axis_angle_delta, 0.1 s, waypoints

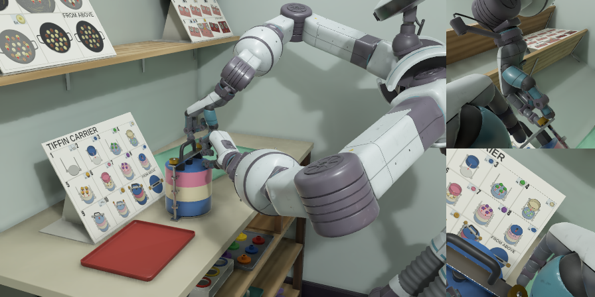R 707 -19 197, -1 0 -100, 99 -14 -1, 15, tips 21 34 153, 23 83 155, 9 55 79. L 664 78 181, 66 -51 -55, -32 48 -82, 3, tips 21 -41 153, 24 -75 155, 9 -54 93. Base. Camera 280 1416 635, 23 -93 -29, -97 -24 1

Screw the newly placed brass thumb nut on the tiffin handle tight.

right position: 0.2 0.0 0.0; rotation: 0.03 0.00 1.00 32.5; gripper: 0.9; thumb: 0.1 0.6 -0.2; index: 0.1 -0.6 -0.2; middle: 0.0 -0.1 1.3
left position: 0.1 0.0 -0.7; rotation: 0.12 0.96 0.24 0.5; gripper: 1.9; thumb: 0.1 1.6 0.2; index: -0.1 0.0 0.0; middle: -0.1 0.0 0.0
base: 0.0 0.0 0.0
